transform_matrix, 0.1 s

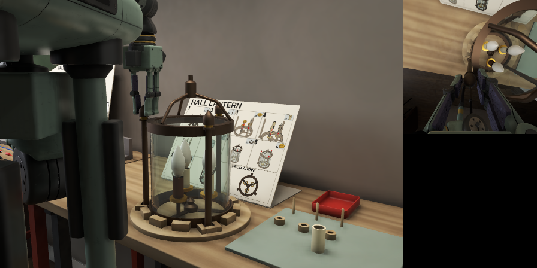R 499 -96 273, 0 0 -100, -37 -93 0, 31. Base. Camera -378 -348 367, 98 12 -18, 12 -99 0
matrix: 0.930 -0.367 0.004 0.499 -0.367 -0.930 -0.002 -0.096 0.005 0.000 -1.000 0.273; gripper: 0.031
base: 0.000 0.000 0.000

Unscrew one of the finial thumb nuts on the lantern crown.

matrix: 0.636 -0.772 0.003 0.499 -0.772 -0.636 -0.003 -0.096 0.005 0.000 -1.000 0.273
